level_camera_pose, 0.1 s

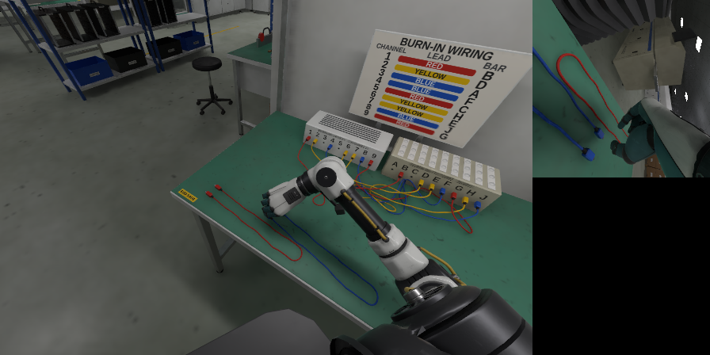R 23 554 396, -42 80 43, -72 0 -70, 13, tips 15 27 124, 15 66 125, 6 43 74, -10 41 66, -21 39 59. Base. Head -25 44. Camera 1435, 1 73 69, 100 -2 0
R506638349458580543428500430013t500500500i500500500m500500500r500500500l500500500 B500500500 E500500

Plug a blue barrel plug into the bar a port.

R506641350458580543428500430013i500499500l500500499 E501500
